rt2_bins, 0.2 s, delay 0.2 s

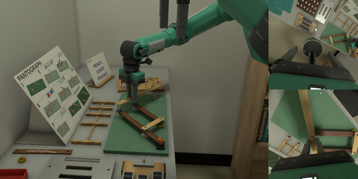R 507 -343 865, 0 0 -100, -55 83 0, 21. L 493 73 1237, 0 0 -100, 0 -100 0, 110. Base. Camera 723 699 1361, -20 -90 -40, -98 21 0

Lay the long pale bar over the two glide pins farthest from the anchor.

0 127 128 124 128 128 128 255 128 128 128 128 128 128 0 128 128 128
